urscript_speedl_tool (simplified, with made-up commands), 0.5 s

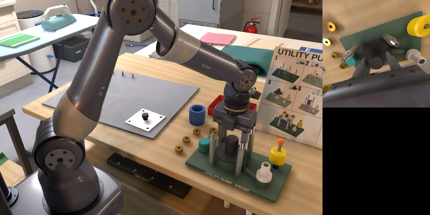R 189 567 696, 0 100 0, 82 0 -57, 56. Base. Camera 651, -2 53 85, 100 4 0

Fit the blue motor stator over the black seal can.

speedl(in_tool([0.006, -0.006, -0.148, 0.00, 0.00, 0.00]), a=5)
rq_move(125)
set_base([0.000, 0.000, 0.000])
